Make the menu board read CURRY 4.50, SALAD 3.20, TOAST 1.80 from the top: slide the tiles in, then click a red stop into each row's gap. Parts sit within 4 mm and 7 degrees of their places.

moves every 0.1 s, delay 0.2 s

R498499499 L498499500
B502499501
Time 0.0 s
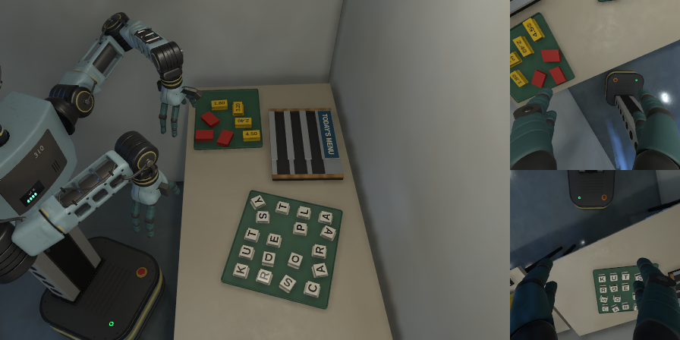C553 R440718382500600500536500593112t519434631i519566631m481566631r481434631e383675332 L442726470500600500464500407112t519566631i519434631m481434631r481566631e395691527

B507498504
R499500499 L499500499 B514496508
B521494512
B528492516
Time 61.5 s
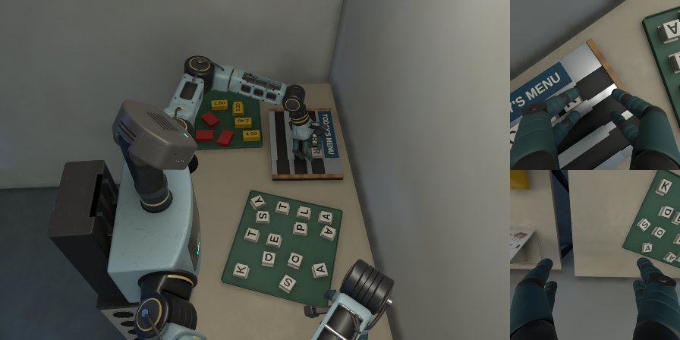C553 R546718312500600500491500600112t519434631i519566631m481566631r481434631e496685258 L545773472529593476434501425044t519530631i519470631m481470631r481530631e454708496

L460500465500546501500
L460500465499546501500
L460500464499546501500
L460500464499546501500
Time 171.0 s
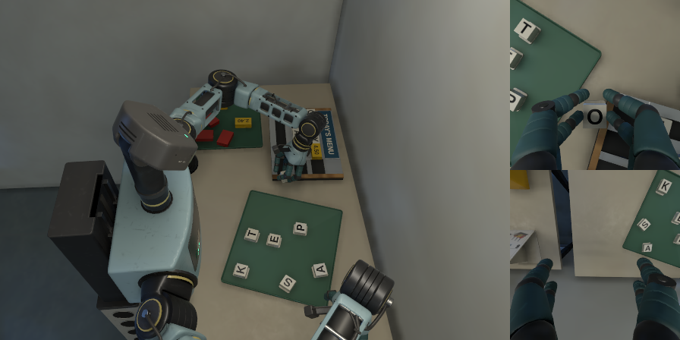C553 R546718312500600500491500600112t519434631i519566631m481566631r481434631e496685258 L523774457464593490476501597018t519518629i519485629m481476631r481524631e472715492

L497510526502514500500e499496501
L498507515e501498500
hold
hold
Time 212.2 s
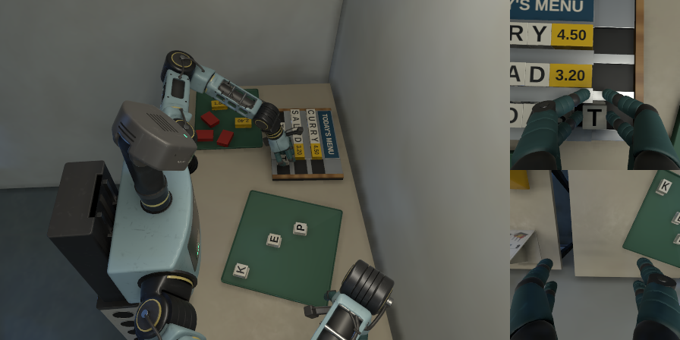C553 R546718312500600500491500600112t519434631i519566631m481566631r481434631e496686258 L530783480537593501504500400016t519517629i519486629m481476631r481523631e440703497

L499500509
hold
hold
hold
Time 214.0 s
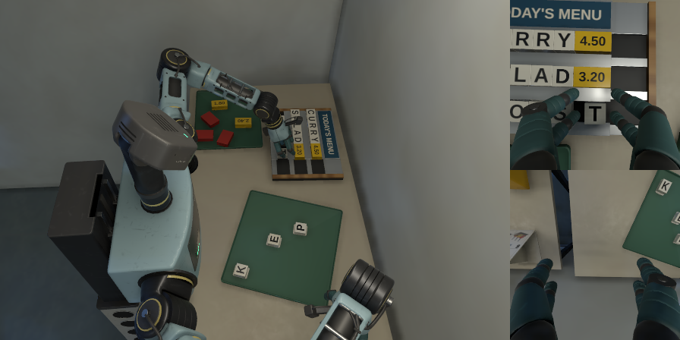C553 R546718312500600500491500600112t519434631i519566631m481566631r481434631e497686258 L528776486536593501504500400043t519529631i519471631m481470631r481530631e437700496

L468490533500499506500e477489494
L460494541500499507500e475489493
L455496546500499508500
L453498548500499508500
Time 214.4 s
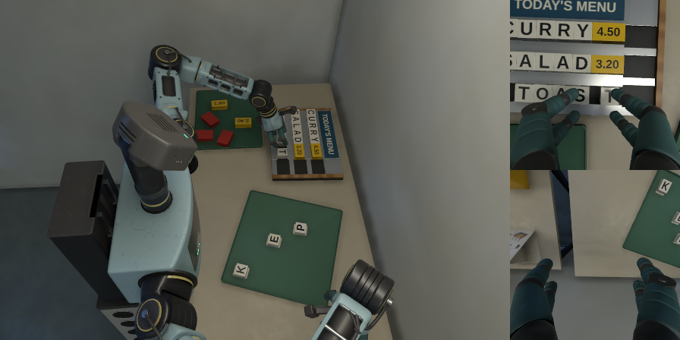C553 R546718312500600500491500600112t519434631i519566631m481566631r481434631e497686258 L517773497529596502505500400043t519529631i519471631m481470631r481530631e430696494

L452499548499498507500
L452499548500498507500
L452499548500498507500
L452499548500499508500
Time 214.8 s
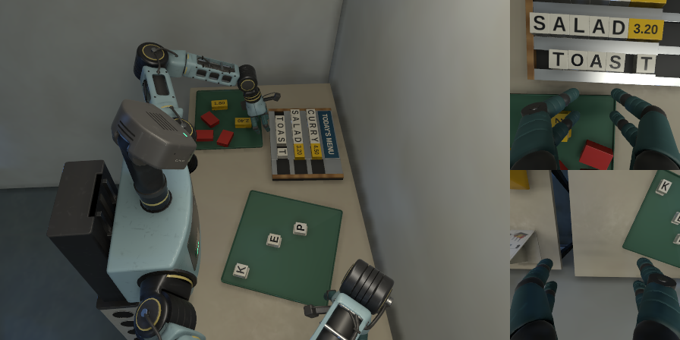C553 R546718312500600500491500600112t519434631i519566631m481566631r481434631e497685258 L501773514521598501507500400043t519529631i519471631m481470631r481530631e422692491

L452500548500499508500
L452499549500499508500
L452501548500499508500
L453502548500498508500
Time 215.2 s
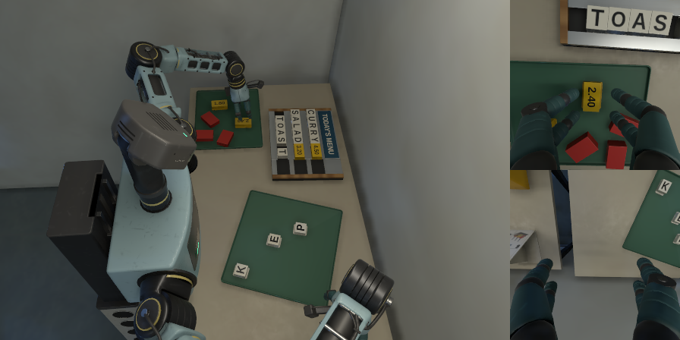C553 R546718312500600500491500600112t519434631i519566631m481566631r481434631e497685258 L486773528514599501508500400043t519529631i519471631m481470631r481530631e419690489

L455506545500498508500
L461509540500499507500
L469511531501499507500
L478512522501499505500
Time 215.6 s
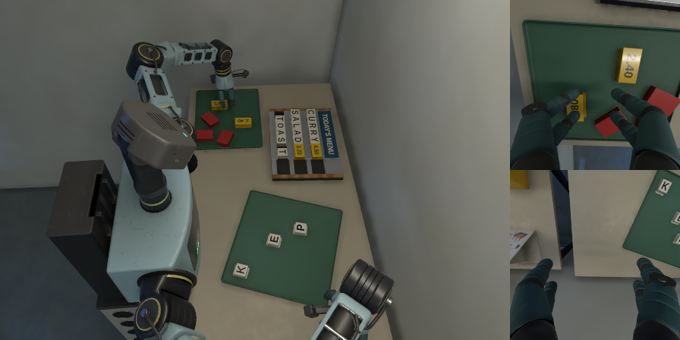C553 R546718312500600500491500600112t519434631i519566631m481566631r481434631e497685258 L471775544505600499510499400043t519529631i519471631m481470631r481530631e421692490

L486510513501499504500
L493506506
hold
hold
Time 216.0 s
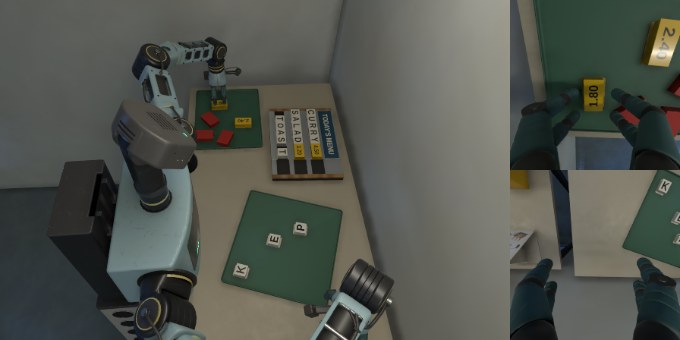C553 R546718312500600500491500600112t519434631i519566631m481566631r481434631e497685258 L465779550500600499511499401043t519529631i519471631m481470631r481530631e424694492

hold
L499506499
L499513499
L499519499
L499519499
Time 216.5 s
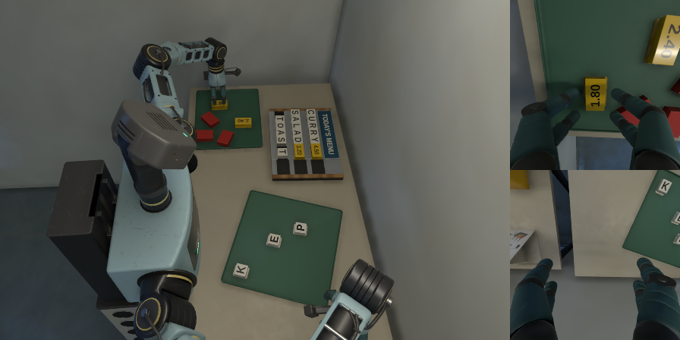C553 R546718312500600500491500600112t519434631i519566631m481566631r481434631e497685258 L465780550500600500511500401043t519529631i519471631m481470631r481530631e424695492

L499515499
L500510499
L499505499
hold
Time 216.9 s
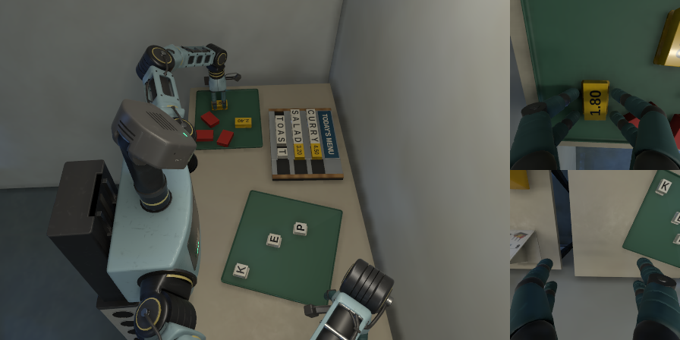C553 R546718312500600500491500600112t519434631i519566631m481566631r481434631e497685258 L465786550500600500511500401043t519529631i519471631m481470631r481530631e426697493

hold
hold
Lt500495500i500504500m500505500r500495500
hold
Lt500495500i500504500m500505500r500495500
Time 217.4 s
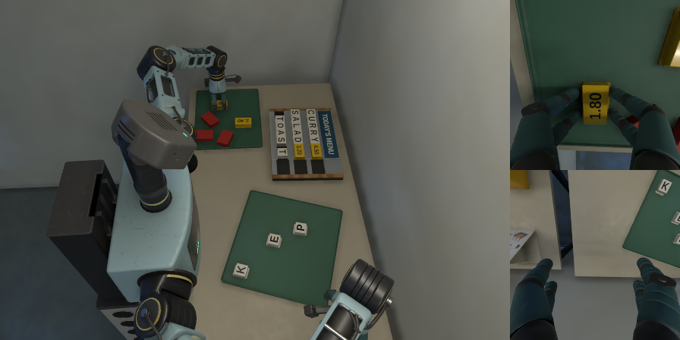C553 R546718312500600500491500600112t519434631i519566631m481566631r481434631e497685258 L465787550500600500511500401042t519529631i519471631m481470631r481529631e427697493

Lt500495500i500504500m500505500r500495500
Lt500496500i500504500m500505500r500495500
Lt500499500i500500501m500502500r500498500
Lt500497499i500505499m500506498r500495499
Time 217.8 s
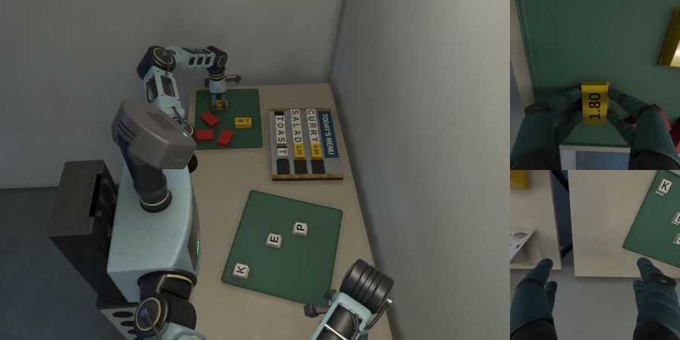C553 R546718312500600500491500600112t519434631i519566631m481566631r481434631e497685258 L465787550500600500511500401033t519523631i519474631m481476632r481524631e427697493

Lt500493498i500511497m500511497r500490497
L499498499t500491497i500514496m500514496r500487496
L499488499r500487496
L500478498500501500500m500513496
L503470494500505500500e488494495
L508469487500510500500
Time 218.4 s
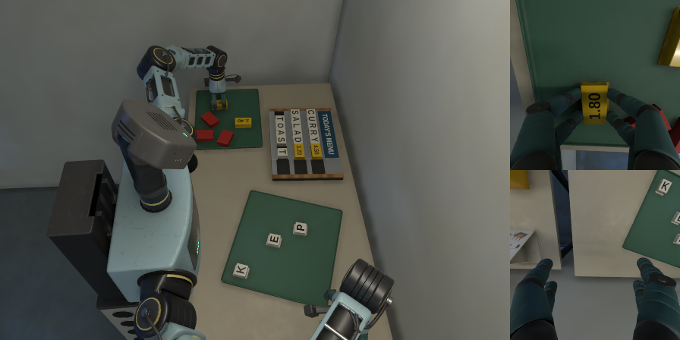C553 R546718312500600500491500600112t519434631i519566631m481566631r481434631e497685258 L465784550500600500510500401030t519522631i519476631m481477631r481523631e425696493

L515473478500517500500
L522479469500522500500
L530486459500526500500
L535491451500528500500
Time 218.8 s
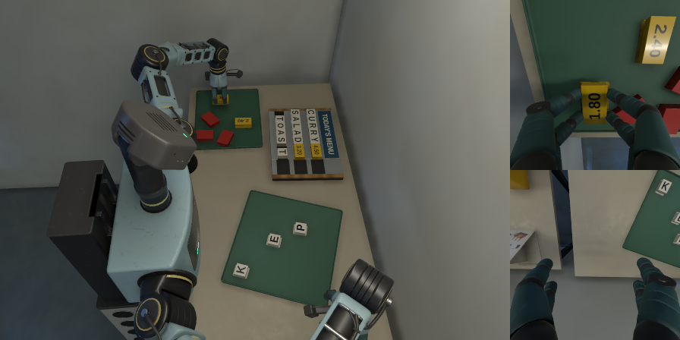C553 R546718312500600500491500600112t519434631i519566631m481566631r481434631e497685258 L468776545500600500497500400030t519522631i519476631m481477631r481523631e421693491

L538495446499529500500
L538498445499528500500
L539499445499528500500
L539500445499528500500
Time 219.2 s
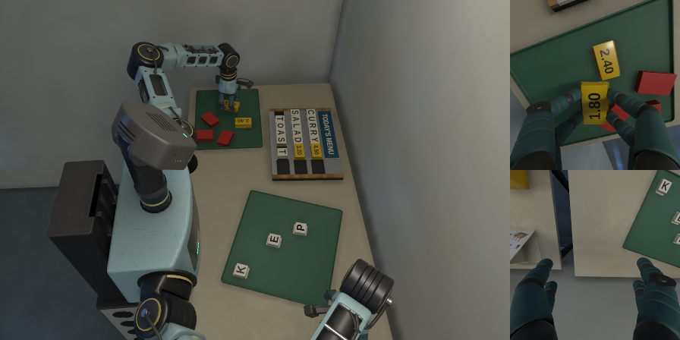C553 R546718312500600500491500600112t519434631i519566631m481566631r481434631e497685258 L482773527500600501461501408030t519522631i519476631m481477631r481523631e420691490

L539500445499528499500
L539499445499528499500
L539499445499528500500
L539499445499528500500
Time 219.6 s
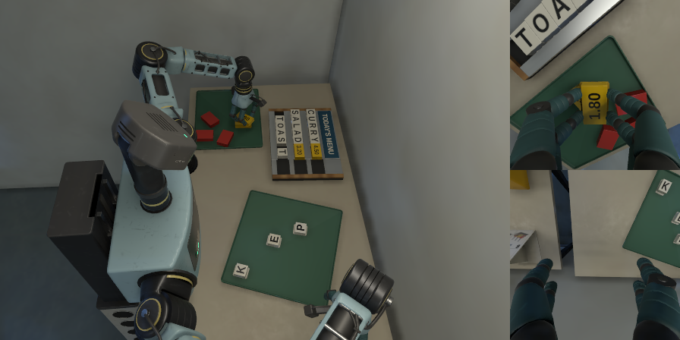C553 R546718312500600500491500600112t519434631i519566631m481566631r481434631e497685258 L494773511500600501437500423030t519522631i519476631m481477631r481523631e425693492

L538500445499528500500
L538500446499528499500
L539502446499528499500
L538504447500528499500
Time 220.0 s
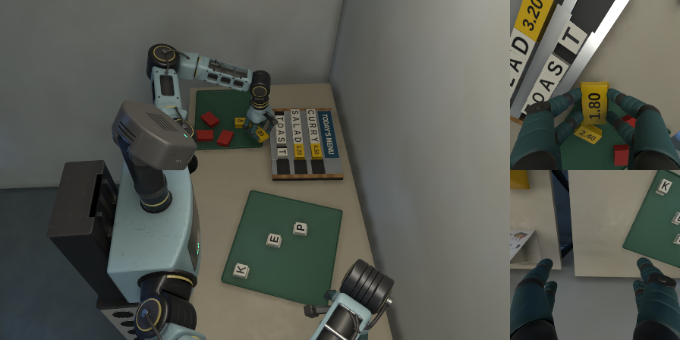C553 R546718312500600500491500600112t519434631i519566631m481566631r481434631e497685258 L509773491499600500413500451030t519522631i519476631m481477631r481523631e436699496

L534508452500528500500
L529511459500527500500
L521513469500523500500
L514513478500517499500
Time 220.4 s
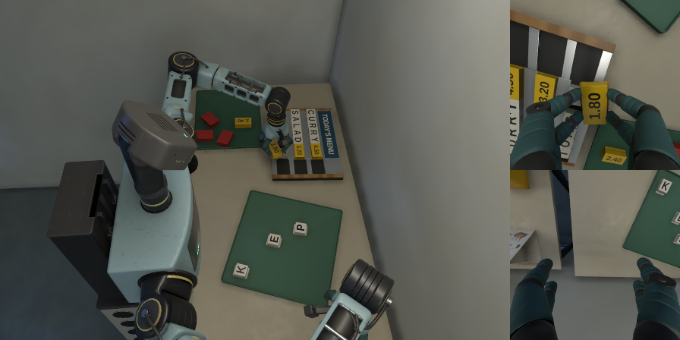C553 R546718312500600500491500600112t519434631i519566631m481566631r481434631e496685258 L521775476499600500402499479030t519522631i519476631m481477631r481523631e450708497

L506509488
L502504495500504499500
hold
hold
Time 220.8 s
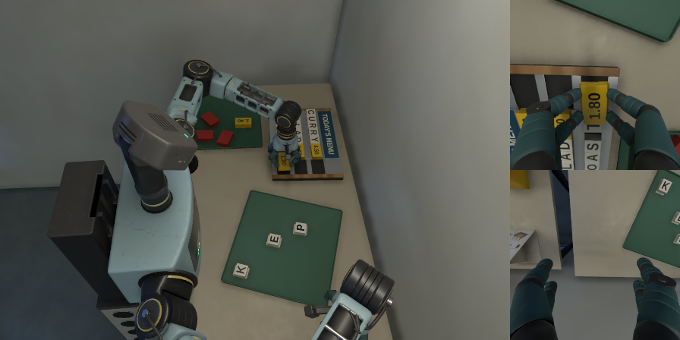C553 R546718312500600500491500600112t519434631i519566631m481566631r481434631e496685258 L526779469500600501400500498030t519522631i519476631m481477631r481523631e455712496

hold
L499505500499501500500
L498510500499502500500
L498513500
L499512499
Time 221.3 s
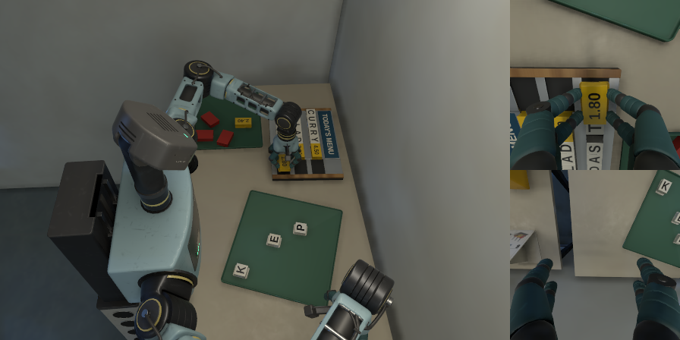C553 R546718312500600500491500600112t519434631i519566631m481566631r481434631e496685258 L526781469500600500400500499030t519522631i519476631m481477631r481523631e455712496

L499509499
L499506499
L499503500
hold
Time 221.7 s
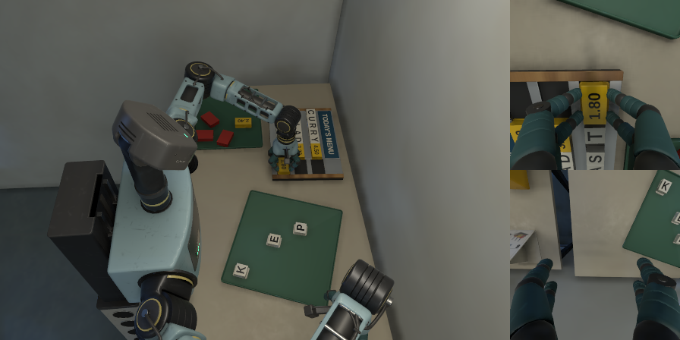C553 R546718312500600500491500600112t519434631i519566631m481566631r481434631e496685258 L526784469500600499400500500030t519522631i519476631m481477631r481523631e456713496

hold
Lt500495498i500510497m500510497r500491497
Lt500498499i500503499m500503499r500497499
Lt500501500i500499500m500499500r500501500
Lt500503500i500497500m500497500r500503500
Lt500505500i500495500m500495500r500505500
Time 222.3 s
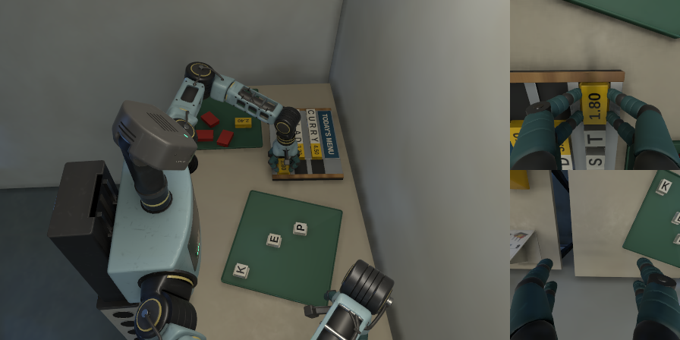C553 R546718312500600500491500600112t519434631i519566631m481566631r481434631e496685258 L526785469500600500400500500032t519523631i519475631m481476631r481524631e456713496

Lt500506500i500494500m500495500r500506500
Li500497500r500504500
Li500499500r500502500
L499498500
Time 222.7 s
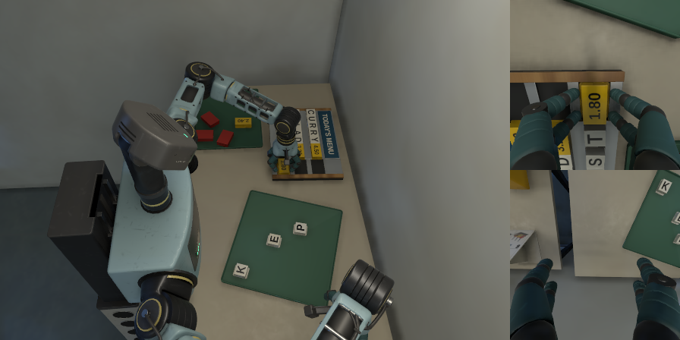C553 R546718312500600500491500600112t519434631i519566631m481566631r481434631e496685258 L526785469500600500400500500043t519529631i519470631m481471631r481529631e456713496

L499492499
L498485497
L493485484500499500500
L486489469500498500500
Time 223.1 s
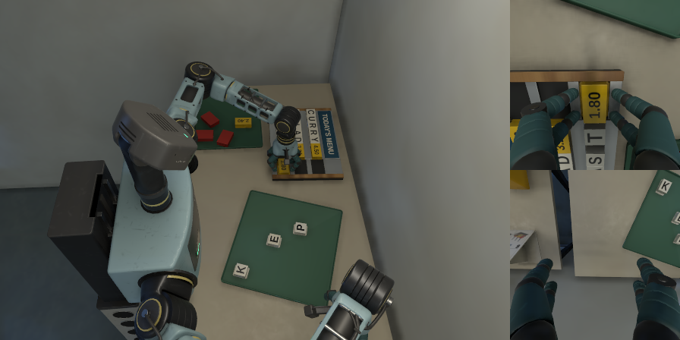C553 R546718312500600500491500600112t519434631i519566631m481566631r481434631e496685258 L526783469500600500400500500044t519530631i519470631m481470631r481530631e455713496

L481497458
L480502456
L485508468
L491511484
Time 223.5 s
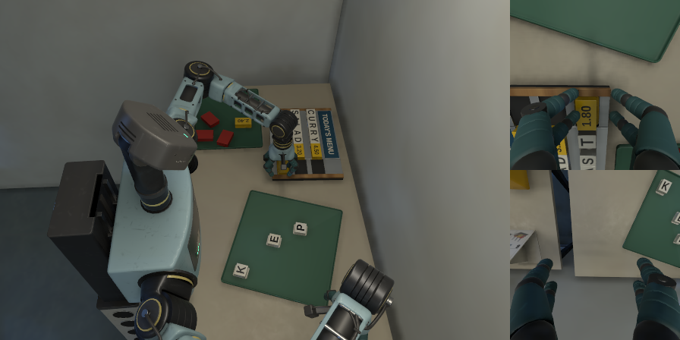C553 R546718312500600500491500600112t519434631i519566631m481566631r481434631e496685258 L521781457500600500400500498044t519530631i519470631m481470631r481530631e456713496

L496509500
L499505511500500500500
L499501523
L499500532
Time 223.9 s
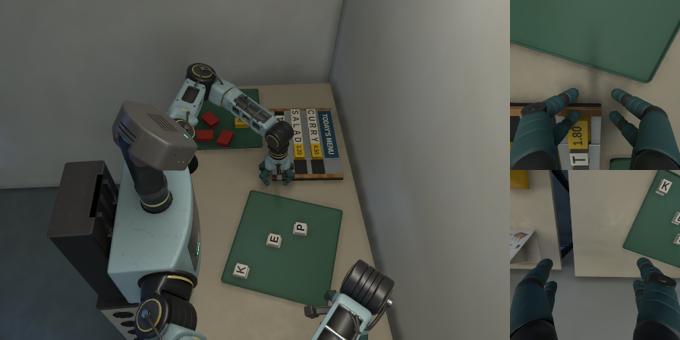C553 R546718312500600500491500600112t519434631i519566631m481566631r481434631e496685258 L519784454500600500400500498044t519530631i519470631m481470631r481530631e456714496

L499499538
L499499538
L499499531
L499500521
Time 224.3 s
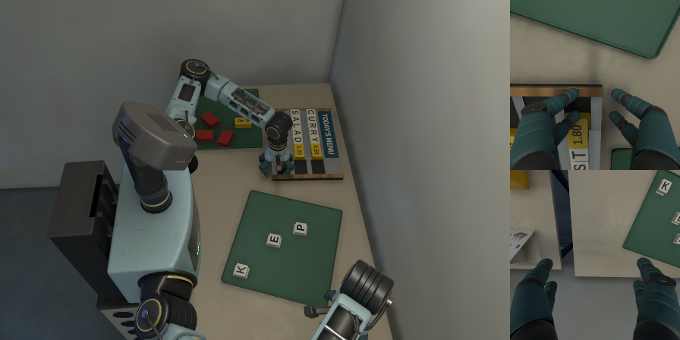C553 R546718312500600500491500600112t519434631i519566631m481566631r481434631e496685258 L519784467500600500400500498044t519530631i519470631m481470631r481530631e451710497

L499500512
hold
hold
hold
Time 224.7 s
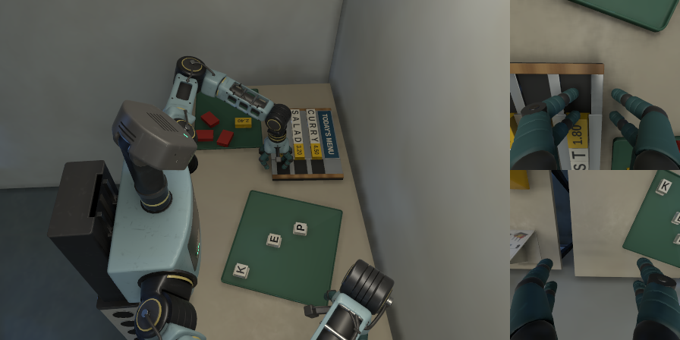C553 R546718312500600500491500600112t519434631i519566631m481566631r481434631e496685258 L519784472500600500400500498044t519530631i519470631m481470631r481530631e449708497

L499489499t500504500i500496500m500496500r500505500
L498479500m500495500
L494474504500498500500m500495500r500504500
L488476510500495500500m500498500
L478482519500491500500e474483500
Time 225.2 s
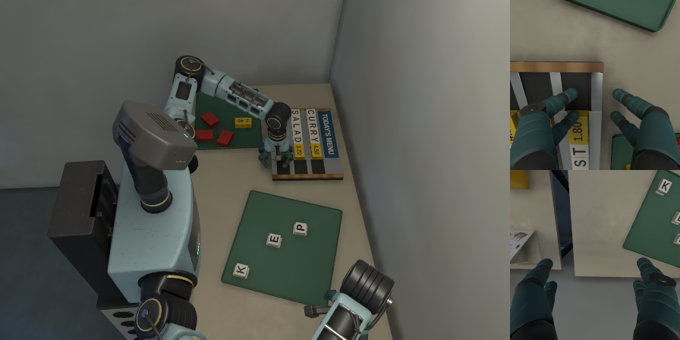C553 R546718312500600500491500600112t519434631i519566631m481566631r481434631e496685258 L518780472500600500400500498050t519533631i519467631m481467631r481533631e447707497

L470486528500488500500e465479497
L460491537500486500500e456475493
L453495543500485500500e452472488
L448497547500485500500e452472484
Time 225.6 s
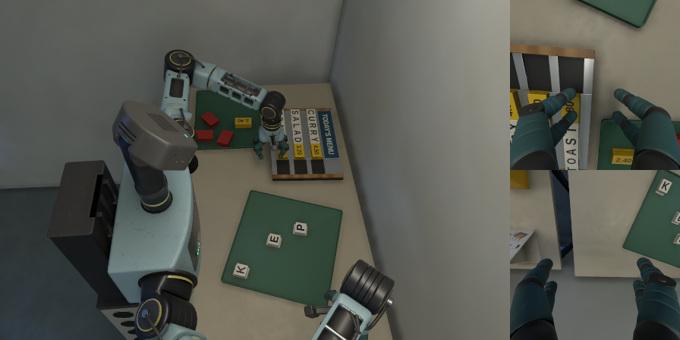C553 R546718312500600500491500600112t519434631i519566631m481566631r481434631e496685258 L511774479500600500401500487051t519534631i519466631m481466631r481534631e436699496

L447498548500485501500e455475482
L447498548500485501500
L447500548500485501500
L447500548500485500500
